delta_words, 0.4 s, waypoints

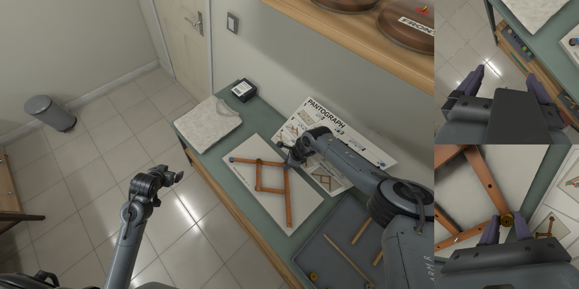R 360 806 275, 0 100 0, 38 0 92, 34. L -207 703 201, 9 88 46, 98 2 -22, 94. Base. Camera 860, 0 90 43, 100 0 0

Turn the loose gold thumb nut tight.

R right 0 tipaway 0 close 34 L right 0 B500500500
